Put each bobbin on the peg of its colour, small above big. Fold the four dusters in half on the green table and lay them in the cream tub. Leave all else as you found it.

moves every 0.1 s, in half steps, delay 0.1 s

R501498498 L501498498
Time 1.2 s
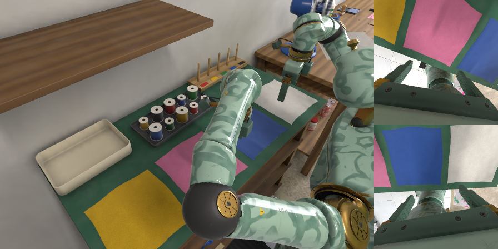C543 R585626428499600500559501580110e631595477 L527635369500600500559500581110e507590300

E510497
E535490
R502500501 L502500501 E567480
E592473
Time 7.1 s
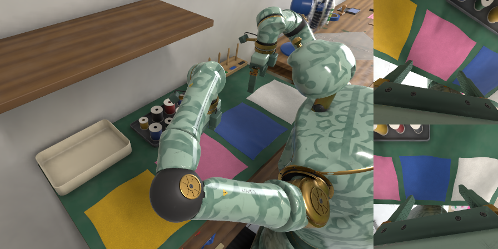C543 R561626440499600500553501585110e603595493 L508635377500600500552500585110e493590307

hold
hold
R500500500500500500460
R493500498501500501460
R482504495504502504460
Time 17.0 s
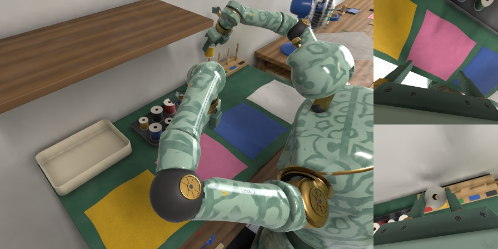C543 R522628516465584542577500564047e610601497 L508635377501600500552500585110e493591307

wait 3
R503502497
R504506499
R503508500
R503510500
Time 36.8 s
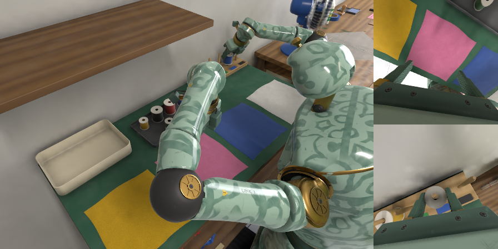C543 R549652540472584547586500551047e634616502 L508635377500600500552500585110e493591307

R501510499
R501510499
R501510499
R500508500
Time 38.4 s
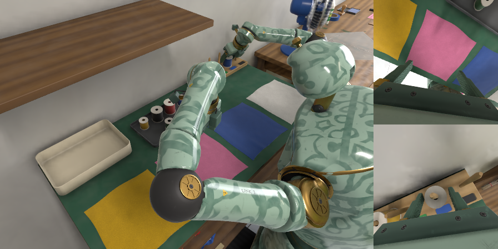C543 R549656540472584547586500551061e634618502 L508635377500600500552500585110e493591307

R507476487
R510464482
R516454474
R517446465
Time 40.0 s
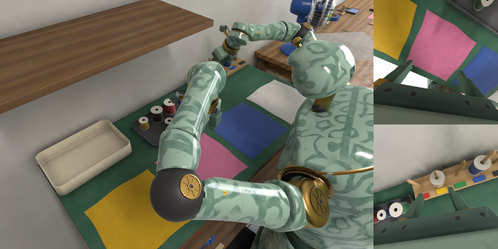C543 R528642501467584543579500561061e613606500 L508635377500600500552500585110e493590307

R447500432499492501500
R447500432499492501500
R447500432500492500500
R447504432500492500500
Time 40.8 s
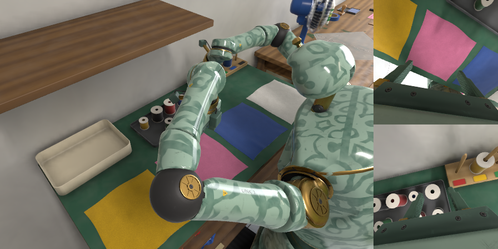C543 R506646474462584540572500569061e588604490 L508635377500600500552500585110e493590307

R488556511500498500500
R491544514
R493526510
R496514507
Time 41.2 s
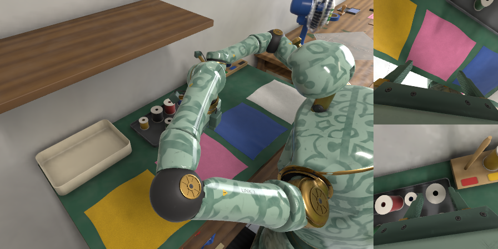C543 R503657475462584539572500570061e585610491 L508635377500600500552500585110e493591307

R499506501
hold
hold
hold
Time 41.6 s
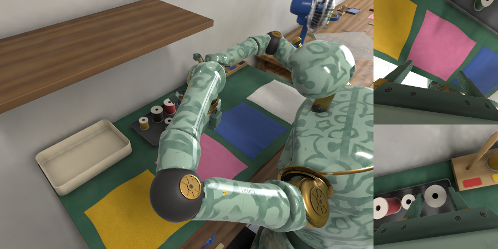C543 R502659476462584539572500570061e585611491 L508635377500600500552500585110e493591307

R499498501500500500496
R497498503
R499498501500500500496
hold
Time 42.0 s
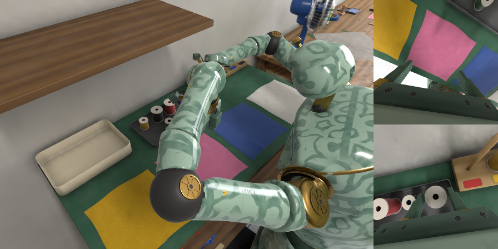C543 R501659477462584539572500570053e584612491 L508635377501600500552500585110e493591307

R501498499500500500496
hold
R500498500500500500496
hold
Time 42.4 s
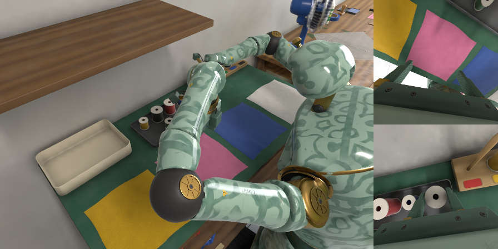C543 R501659476462584539572500570047e584611491 L508635377501600500552500585110e493591307

R501498499500500500496
hold
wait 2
R501490501
R501478501
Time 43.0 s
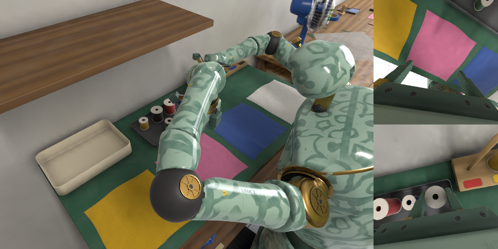C543 R501659476462584539572500570047e584611491 L508635377501600500552500585110e493591307

R500456500
R501438499
R504422502
R507414507
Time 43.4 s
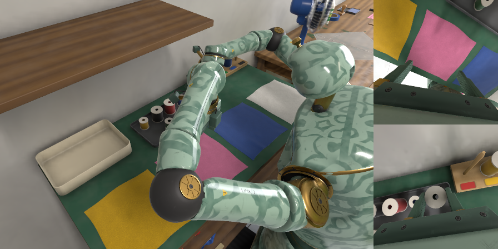C543 R501649477462584539572500570047e585607490 L508635377501600500552500585110e493591307

R515416522500502500500
R526424536501504501500
R535436552501506501500
R542450562
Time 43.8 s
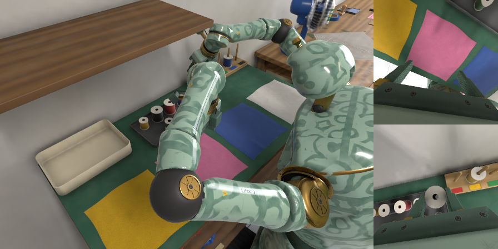C543 R505633482462584540573500569047e590599489 L508635377501600500552500585110e493591307

R546468569500506500500
R550482574500508500500
R552492575500508500500e553514524
R552496575501506499500e552518523
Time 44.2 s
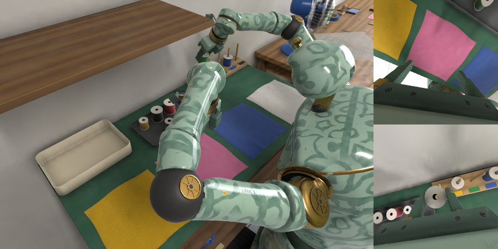C543 R515627497464584541576501565047e600597493 L508635377501600500552500585110e493591307

R552500575501506499500
R552502575500508500500
R553500574500508500500
R553502574500506500500
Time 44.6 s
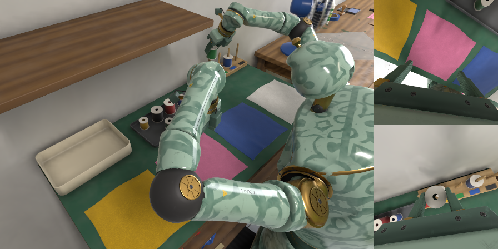C543 R526628512466584542579501562047e611600497 L508635377500600500552500585110e493591307

R548500568501506499500
R541500558
R527498540501504501500
R518500525
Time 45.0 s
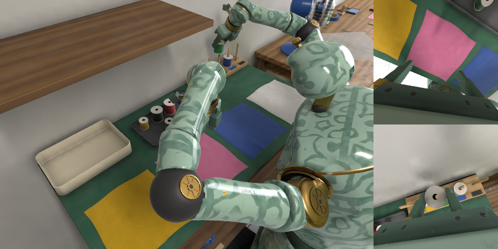C543 R535628526468584544581500559047e620603499 L508635377501600500552500585110e493591307

R508500512
hold
R501498499
hold
hold
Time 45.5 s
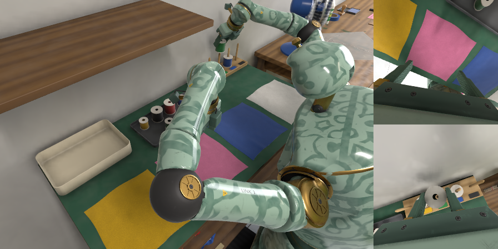C543 R536629528467584544581501558047e622604500 L508635377501600500552500585110e493591307

R501502499
R501506499
R501508499
R499510499
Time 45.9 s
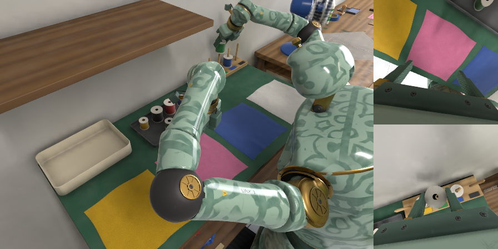C543 R536630528467583544581501558047e622605500 L508635377500600500552500585110e493591307

R499510499
R501510499
R503510500
R501510499
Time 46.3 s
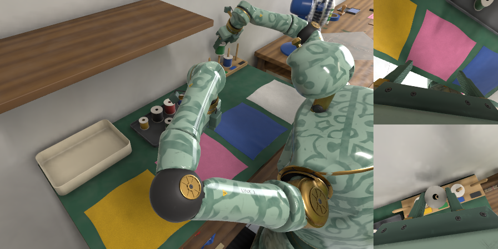C543 R536632528468584544581501558047e622606500 L508635377501600500552500585110e493591307

R501510499
R501510499
R501510499
R501510499
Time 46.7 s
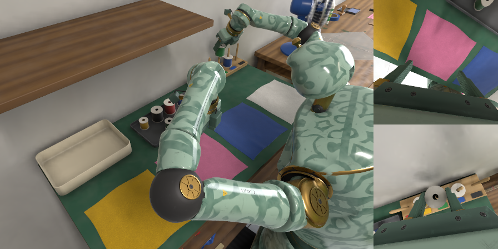C543 R536634528467583544581501558047e623607501 L508635377500600500552500585110e493591307

R501510499
R501510499
R501510499
R501510499
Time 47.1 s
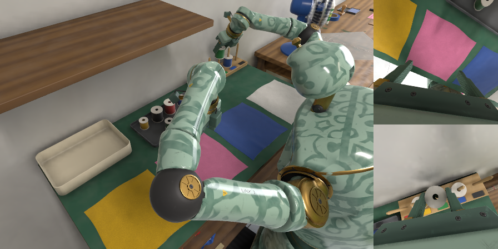C543 R536637528467583545581501558047e623608501 L508635377500600500552500585110e493591307

R501510499499500499500
R501510499
R501510499
R501512499
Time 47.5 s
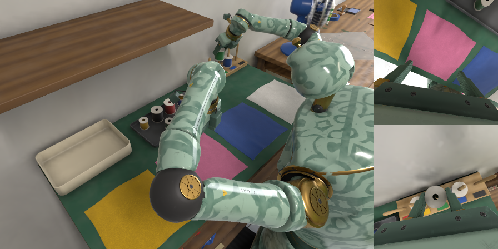C543 R536639528468584544581500558047e623609501 L508635377501600500552500585110e493591307

R501510499
R501510499
R501510499
R501510499
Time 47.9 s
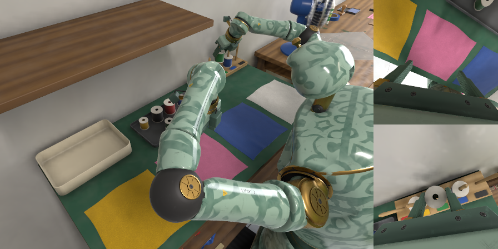C543 R536642528468584544581500558047e624610501 L508635377500600500552500585110e493591307

R501510499
R501510499
R501510499
R501510499
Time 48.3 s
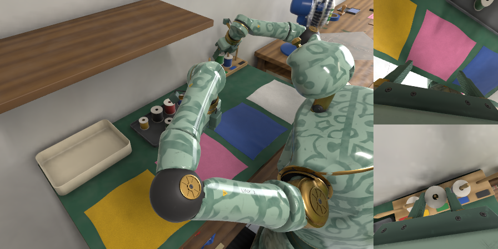C543 R536645528468584544581500558047e624611502 L508635377500600500552500585110e493591307

R501510499
R501510499
R501510499
R501510499
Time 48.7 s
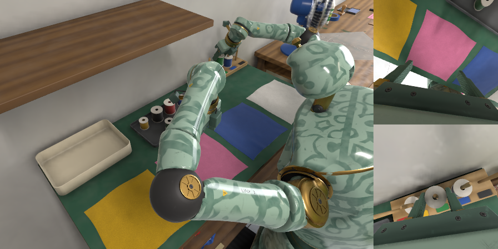C543 R536647528468584544581500558047e624612502 L508635377500600500552500585110e493591307

R501510499
R501510499
R501510499
R501510499
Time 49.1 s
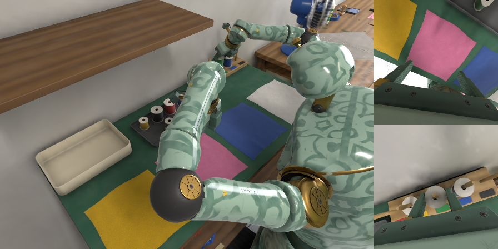C543 R536649528468584544581500558047e624613502 L508635377500600500552500585110e493591307

R501510499
R501510499
R501510499
R501510499
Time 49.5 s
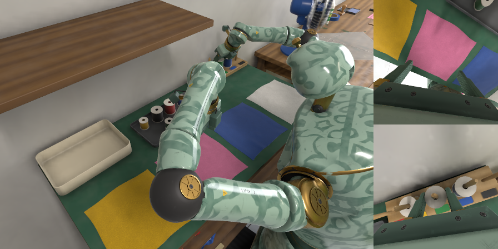C543 R536652528468584544581500558047e625614502 L508635377500600500552500585110e493591307

R501510499
R501510499
R501508499
R501506499
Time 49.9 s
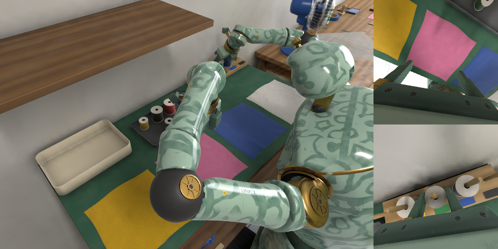C543 R536655528468584544581500558047e625615502 L508635377500600500552500585110e493591307

R501504499
hold
hold
R501500499500500500510
R501500499500500500508
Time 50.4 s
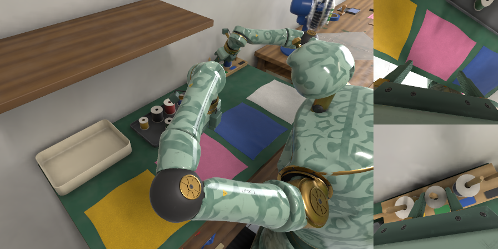C543 R536655528468584544581500558047e625616503 L508635377500600500552500585110e493591307

R501498499
hold
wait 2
R503494497500500500506
R504488493
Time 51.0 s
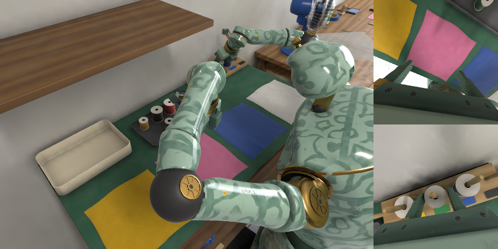C543 R536655528468584544581500558055e625616502 L508635377500600500552500585110e493591307

R509476489
R513466482
R518454475
R518448469
